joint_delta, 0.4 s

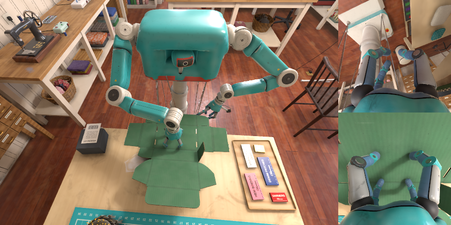R joints 59 15 -63 84 58 -94 28, 419 -21 915, 0 -1 -100, 71 71 0, 82, tips 0 -48 123, 47 0 123, 0 47 123, -48 0 123. L joints 21 63 -83 137 -162 55 116, 182 195 827, 15 -35 -93, 90 44 -2, 26, tips 0 20 123, 20 0 123, 0 -20 123, -99 0 106. Torso joints 553. Base. Camera 788 1 1683, -58 -6 -81, -7 100 -2

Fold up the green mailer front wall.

R500499497495499499500502i501500501m500502500r500500500 L393428605499490582455499t500500500i500500500m500500500r499500499 B500500500
